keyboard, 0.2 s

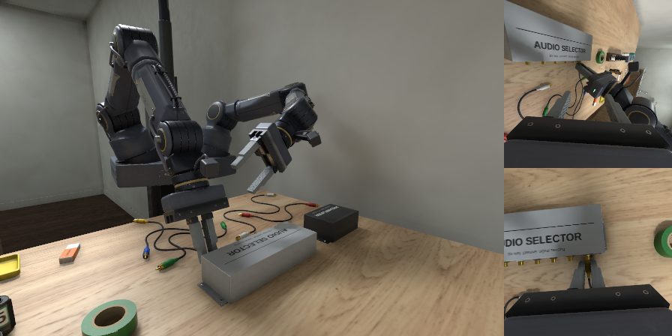R -80 235 426, 25 93 -28, -74 0 -67, 11. L -13 112 530, -60 59 -54, -44 -81 -40, 65. Camera 1061, 0 17 98, 100 0 0

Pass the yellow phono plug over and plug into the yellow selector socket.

R> a3 w3 i1 x10 L> d1 s1
